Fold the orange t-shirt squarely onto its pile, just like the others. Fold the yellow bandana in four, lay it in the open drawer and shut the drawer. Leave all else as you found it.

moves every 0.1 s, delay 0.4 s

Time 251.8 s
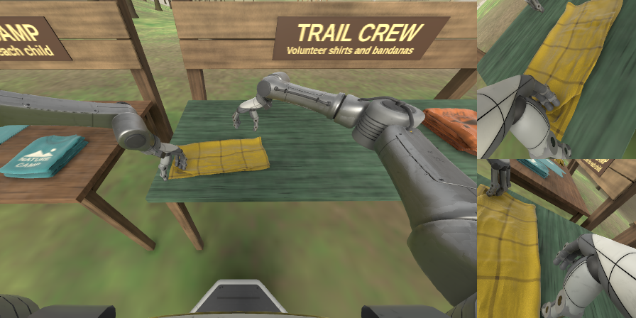C546 R509610405500600500407500538069t512508634i524594635m507593635r489594632e588556328 L438623349490597479458476412070t512492634i525407635m507406635r489406632e368526297 E500546

R490499497500490500500 L501480497e500493496
R492499498500491500500 L501482497
R495499498500494500500 L501486498
R497499498500496500500 L501490499
R499499498 L501494499
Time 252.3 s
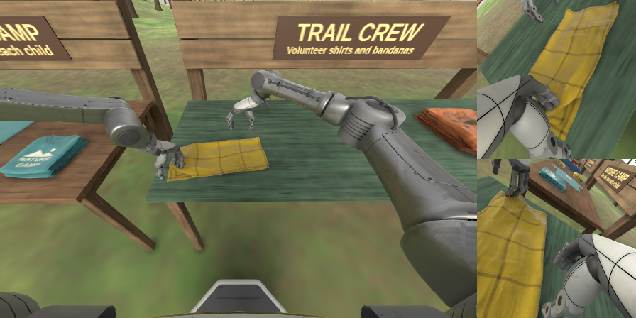C546 R503610403500600500402500518069t512508634i524594635m507593635r489594632e580557330 L438617346490597479458476412070t512492634i525407635m507406635r489406632e367522294 E500546

hold
hold
hold
hold
L502499499
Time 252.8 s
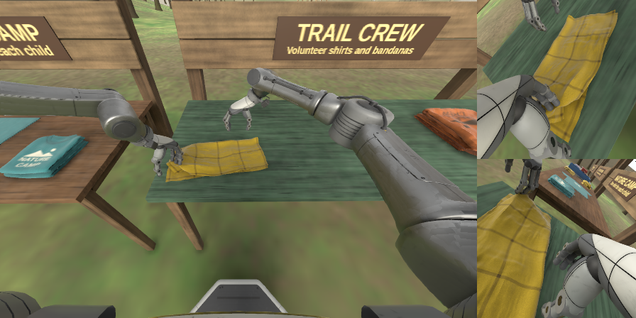C546 R501610403500600499401500510069t512508634i524594635m507593635r489594632e575557331 L438611346490597478458476412070t512492634i525407635m507406635r489406632e366520291 E500546

hold
R502498499
hold
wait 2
Li500494500m500511500r500488500
Li499500501r500487499
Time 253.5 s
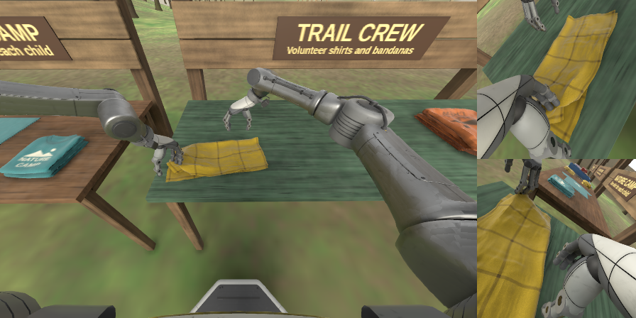C546 R501610403500600500401500510069t512508634i524594635m507593635r489594632e575557331 L438611346490597478458476412070t512492634i525407635m507406635r489406632e366520291 E500546

Li499501501m500508500r500488499
Li499501501r500492500
Li500498501
R501499498 Li500497501r500496500
Li500496500
Li500495500
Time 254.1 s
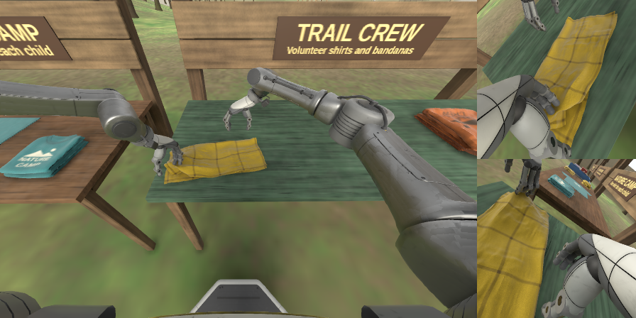C546 R501610403500600500401500510069t512508634i524594635m507593635r489594632e575557331 L438611346490597478458476412065t512492634i524406636m507417635r489392631e366520291 E500546

Li500495500
Li500496500
Li501494499
Li501493498
Li501493498
Li500496499
Li500499500
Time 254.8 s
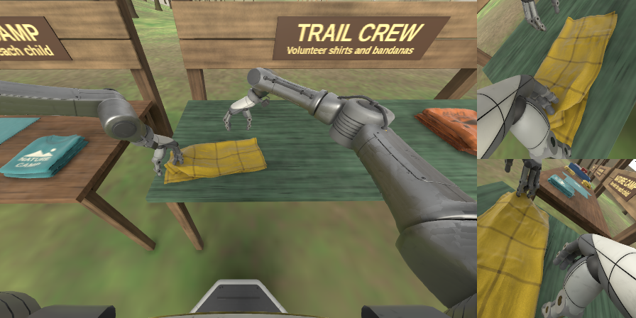C546 R501610403500600500401500510069t512508634i524594635m507593635r489594632e575557331 L438611346490597478458476412070t512492634i524396637m507417635r489387631e366520291 E500546

Li500499500
hold
hold
hold
L501500498501500499500t499505500i500511501m500484500r500511501
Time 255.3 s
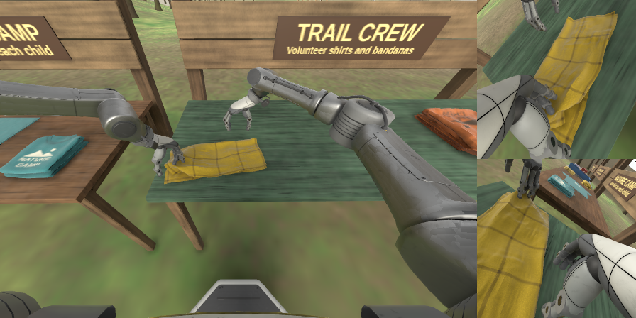C546 R501610403500600500401500510069t512508634i524594635m507593635r489594632e575557331 L438611346490597478458476412074t512492634i525388635m507417635r489387631e366520291 E500546

L500500497504500499500t499509500i500507500m500481500r500509500
L499501495506500497500t498511500i500503500m500481500r500503500
L498502494508501496500t498511500i500494500m500487500r500494500
L498504492510500496500t498510499m500489500r500491500
L498505491512500495500i500495499
L498505491512500494500
L497505491512500494500
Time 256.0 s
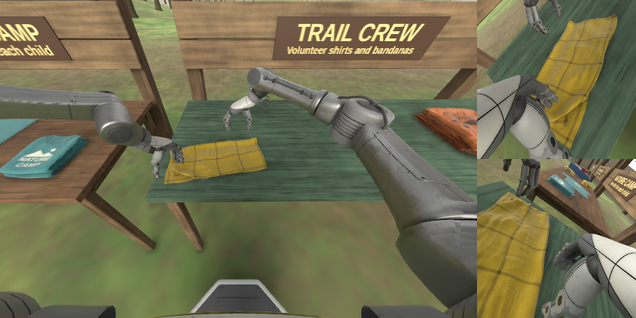C546 R501610403500600499401500510069t512508634i524594635m507593635r489594632e575557331 L438612345493599484457483411091t510502634i525394636m507396636r489394632e364520289 E500546

L497505491512500495500
L498505491512500495500
L498504492511500495500
L498504494510500496500
L499503495508500497500
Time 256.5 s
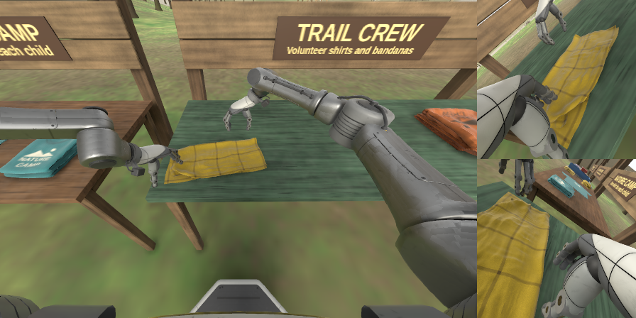C546 R501610403500600500401500510069t512508634i524594635m507593635r489594632e575557331 L436615342504600507457508410104t509510633i525389635m507387636r489387632e357525278 E500546

L499502496505500498500
hold
L501499499501500500500
hold
hold
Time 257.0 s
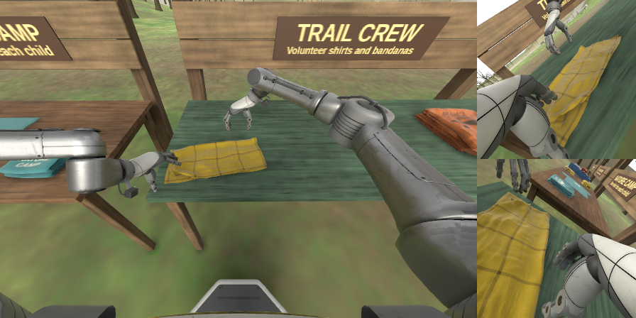C546 R501610403500600500401500510069t512508634i524594635m507593635r489594632e575557331 L435617340511597522458525413104t509510633i525389635m507387636r489387632e353529272 E500546

hold
R499498498501499500500i500499500r500497500 L503494500499498500500t501494501i500502500m500504500r500504500
R498498498501498500500t500508500i500495500m500498500 L505487502498495501500t501491501i500506500m500507500r500507500
R497497499500497500500t500501500i500498500r500499500 L507480503496492502500t502489501i500508500m500510500r500510500
R496497499500497500500t500505500i500497500m500498500r500499500 L510476505495489502500t502490500i500507499m500510500r500510500
R495498499500496500500t500499500i501500500 L512479506495487501500t502490500i500507499m500510500r500510500e512490523
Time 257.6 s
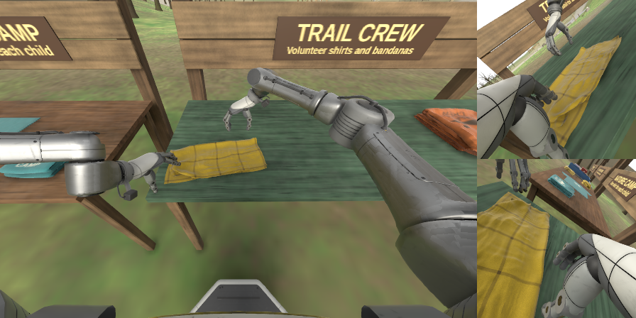C546 R501610403500600500401500510069t512508634i524594635m507593635r489594632e575557331 L435617340511597523458526413104t509510633i525389635m507387636r489387632e353530271 E500546

R494499498500496500500 L513486507495485501500t501491500i500508500m500510500r500510500
R492499498500496500500 L514492508496484501500t501497500i500505500m500505500r500504500
R492499498500496500500 L515495509497483500500t500497500i500505500m500505500r500505500
R492499497500496500500 L516496509497483500500t500502500i500499500m500501500
R492499496500496500500i499500500 L517496509497483500500t500491499i500505500m500503499
